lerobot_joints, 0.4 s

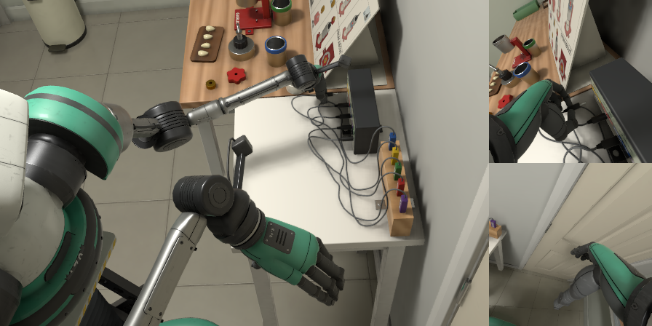R joints 112 18 -83 96 -106 93 -104, 471 43 1255, 0 0 -100, 100 0 0, 96, tips 15 -12 123, 21 106 124, 4 106 125, -13 107 122, -28 104 102. L joints 12 39 27 71 0 -78 81, 385 712 896, 27 1 -96, 31 -95 8, 0, tips 18 -35 106, 20 -55 107, 7 -45 63, -10 -43 56, -22 -42 51. Torso joints 352. Base. Camera 583 -308 2025, -25 55 -80, 96 27 -12
{"right_j1.pos": 112.2, "right_j2.pos": 18.1, "right_j3.pos": -83.0, "right_j4.pos": 95.6, "right_j5.pos": -105.7, "right_j6.pos": 93.1, "right_j7.pos": -103.9, "right_grip.pos": 100, "right_thumb_x.pos": 14.9, "right_thumb_y.pos": -12.0, "right_thumb_z.pos": 123.1, "right_index_x.pos": 21.1, "right_index_y.pos": 105.6, "right_index_z.pos": 124.2, "right_middle_x.pos": 3.9, "right_middle_y.pos": 106.3, "right_middle_z.pos": 125.3, "right_ring_x.pos": -12.5, "right_ring_y.pos": 106.7, "right_ring_z.pos": 121.6, "right_little_x.pos": -28.1, "right_little_y.pos": 104.4, "right_little_z.pos": 102.2, "left_j1.pos": 12.0, "left_j2.pos": 38.6, "left_j3.pos": 27.0, "left_j4.pos": 70.6, "left_j5.pos": -0.3, "left_j6.pos": -77.6, "left_j7.pos": 81.3, "left_grip.pos": 0, "left_thumb_x.pos": 18.0, "left_thumb_y.pos": -34.9, "left_thumb_z.pos": 105.6, "left_index_x.pos": 19.7, "left_index_y.pos": -55.4, "left_index_z.pos": 107.4, "left_middle_x.pos": 6.6, "left_middle_y.pos": -44.9, "left_middle_z.pos": 62.7, "left_ring_x.pos": -10.1, "left_ring_y.pos": -42.7, "left_ring_z.pos": 55.9, "left_little_x.pos": -21.9, "left_little_y.pos": -41.8, "left_little_z.pos": 51.0, "t1.pos": 351.9, "forward.pos": 0.0, "left.pos": 0.0, "turn_left.pos": 0.0}

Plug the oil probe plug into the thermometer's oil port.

{"right_j1.pos": 112.1, "right_j2.pos": 18.0, "right_j3.pos": -83.0, "right_j4.pos": 95.5, "right_j5.pos": -105.7, "right_j6.pos": 93.1, "right_j7.pos": -104.0, "right_grip.pos": 100, "right_thumb_x.pos": 14.9, "right_thumb_y.pos": -12.0, "right_thumb_z.pos": 123.1, "right_index_x.pos": 21.1, "right_index_y.pos": 105.6, "right_index_z.pos": 124.3, "right_middle_x.pos": 3.9, "right_middle_y.pos": 106.3, "right_middle_z.pos": 125.3, "right_ring_x.pos": -12.6, "right_ring_y.pos": 106.7, "right_ring_z.pos": 121.6, "right_little_x.pos": -28.2, "right_little_y.pos": 104.3, "right_little_z.pos": 102.2, "left_j1.pos": 14.9, "left_j2.pos": 38.8, "left_j3.pos": 25.0, "left_j4.pos": 66.3, "left_j5.pos": -1.2, "left_j6.pos": -75.0, "left_j7.pos": 81.7, "left_grip.pos": 0, "left_thumb_x.pos": 18.8, "left_thumb_y.pos": -41.9, "left_thumb_z.pos": 102.8, "left_index_x.pos": 19.7, "left_index_y.pos": -48.8, "left_index_z.pos": 104.5, "left_middle_x.pos": 6.6, "left_middle_y.pos": -44.9, "left_middle_z.pos": 62.6, "left_ring_x.pos": -10.6, "left_ring_y.pos": -42.2, "left_ring_z.pos": 56.2, "left_little_x.pos": -21.2, "left_little_y.pos": -40.9, "left_little_z.pos": 51.7, "t1.pos": 351.9, "forward.pos": 0.2, "left.pos": 0.1, "turn_left.pos": 0.0}
